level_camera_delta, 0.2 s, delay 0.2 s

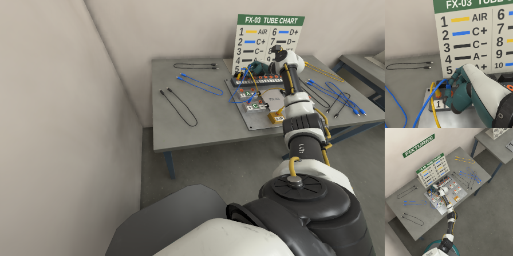R 326 417 650, -66 75 12, 17 -1 99, 3, tips 18 34 106, 18 58 108, 7 46 62, -10 43 56, -22 42 50. Base. Head -27 48. Camera 487, 6 84 55, 100 -7 0

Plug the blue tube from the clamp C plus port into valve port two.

R502507501501500500497t500507497i502492495m500500500r500500500l501500500 B500500500
